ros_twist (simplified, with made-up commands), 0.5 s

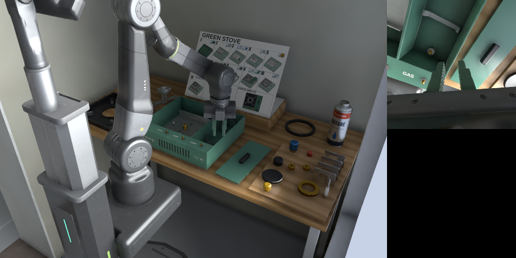R 365 -164 120, 1 0 -100, 48 -88 0, 22. Base. Camera -581 -654 829, 71 45 -55, 53 -85 -1

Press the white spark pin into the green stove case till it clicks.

twist: {linear: {x: -0.004, y: -0.268, z: 0.004}, angular: {x: -0.02, y: -0.01, z: -1.35}}
gripper: {position: 0.022}
cmd_vel: {linear: {x: 0.000, y: 0.000}, angular: {z: 0.000}}
